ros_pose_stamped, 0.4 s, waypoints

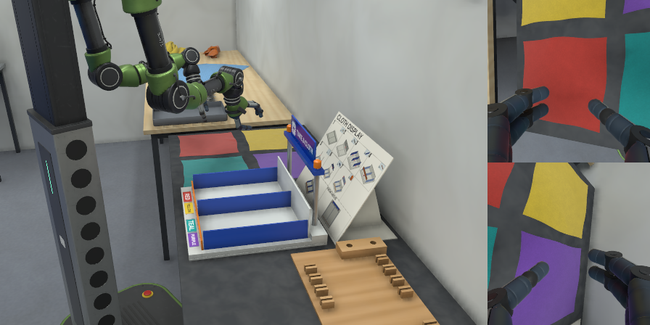R 605 -45 173, 76 7 -65, 65 -11 75, 47, tips 0 -33 146, 12 32 147, -12 31 147. L 514 169 169, 33 12 -94, -50 -82 -28, 47, tips 0 32 146, 12 -32 147, -12 -32 147. Base. Camera -513 -1456 795, 55 73 -41, 79 -61 -2
right_pose: {position: {x: 0.6047, y: -0.0454, z: 0.1731}, orientation: {x: 0.668, y: 0.616, z: 0.334, w: 0.252}}
right_gripper: {position: 0.0471}
right_thumb: {thumb_x: 0.0000, thumb_y: -0.0327, thumb_z: 0.1456}
right_index: {index_x: 0.0115, index_y: 0.0317, index_z: 0.1465}
right_middle: {middle_x: -0.0115, middle_y: 0.0314, middle_z: 0.1466}
left_pose: {position: {x: 0.5138, y: 0.1693, z: 0.1686}, orientation: {x: -0.942, y: 0.284, z: -0.145, w: 0.106}}
left_gripper: {position: 0.0472}
left_thumb: {thumb_x: 0.0000, thumb_y: 0.0325, thumb_z: 0.1457}
left_index: {index_x: 0.0115, index_y: -0.0318, index_z: 0.1468}
left_middle: {middle_x: -0.0115, middle_y: -0.0318, middle_z: 0.1468}
base: {forward: 0.0000, left: 0.0000, turn_left: 0.000}

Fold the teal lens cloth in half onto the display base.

right_pose: {position: {x: 0.6092, y: -0.0750, z: 0.1582}, orientation: {x: 0.819, y: 0.421, z: 0.319, w: 0.226}}
right_gripper: {position: 0.0470}
right_thumb: {thumb_x: 0.0000, thumb_y: -0.0328, thumb_z: 0.1455}
right_index: {index_x: 0.0115, index_y: 0.0318, index_z: 0.1465}
right_middle: {middle_x: -0.0115, middle_y: 0.0315, middle_z: 0.1465}
left_pose: {position: {x: 0.4820, y: 0.1321, z: 0.1449}, orientation: {x: -0.952, y: 0.272, z: -0.120, w: 0.076}}
left_gripper: {position: 0.0477}
left_thumb: {thumb_x: 0.0000, thumb_y: 0.0327, thumb_z: 0.1457}
left_index: {index_x: 0.0115, index_y: -0.0322, index_z: 0.1470}
left_middle: {middle_x: -0.0115, middle_y: -0.0322, middle_z: 0.1470}
